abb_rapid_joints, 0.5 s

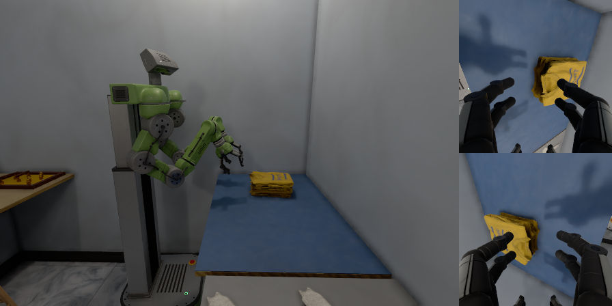R joints -37 -31 72 98 108 145 -28, 428 -11 185, 50 8 -86, -86 5 -50, 70, tips 18 -43 147, 18 42 147, -18 43 147, -18 -43 146. L joints 5 -40 73 107 134 144 -60, 439 183 184, 49 -13 -86, 87 -5 50, 69, tips 19 42 146, 18 -43 147, -18 -43 147, -18 43 147. Torso joints 633. Base. Camera 378 -1220 563, 2 97 -24, 100 -2 -1
T_ROB_R: MoveAbsJ [-37.1,-31.4,72.5,98.5,107.6,144.6,-27.5], vmax, fine, tool0;
T_ROB_R: g_MoveTo 69.5;
T_ROB_R: Set_thumb [18.4,-43.1,146.5];
T_ROB_R: Set_index [18.4,42.4,146.7];
T_ROB_R: Set_middle [-18.4,42.7,146.7];
T_ROB_R: Set_ring [-18.4,-42.8,146.4];
T_ROB_L: MoveAbsJ [4.6,-40.3,73.5,107.0,133.7,144.0,-60.2], vmax, fine, tool0;
T_ROB_L: g_MoveTo 69.2;
T_ROB_L: Set_thumb [18.6,42.5,146.5];
T_ROB_L: Set_index [18.4,-42.7,147.0];
T_ROB_L: Set_middle [-18.4,-42.8,146.6];
T_ROB_L: Set_ring [-18.4,42.9,146.8];
Set_torso [633.1];
Set_base [0.0,0.0,0.0];

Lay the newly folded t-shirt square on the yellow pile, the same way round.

T_ROB_R: MoveAbsJ [-33.8,-37.6,80.7,98.9,105.0,149.4,-34.3], vmax, fine, tool0;
T_ROB_R: g_MoveTo 70.0;
T_ROB_R: Set_thumb [18.4,-43.3,146.5];
T_ROB_R: Set_index [18.4,42.8,146.7];
T_ROB_R: Set_middle [-18.4,42.6,146.7];
T_ROB_R: Set_ring [-18.4,-43.2,146.4];
T_ROB_L: MoveAbsJ [7.0,-43.6,81.7,104.2,130.7,149.5,-65.8], vmax, fine, tool0;
T_ROB_L: Set_thumb [18.6,41.9,146.4];
T_ROB_L: Set_index [18.4,-43.1,147.0];
T_ROB_L: Set_middle [-18.4,-43.2,146.7];
T_ROB_L: Set_ring [-18.4,43.2,146.8];
Set_base [0.0,-0.1,0.0];
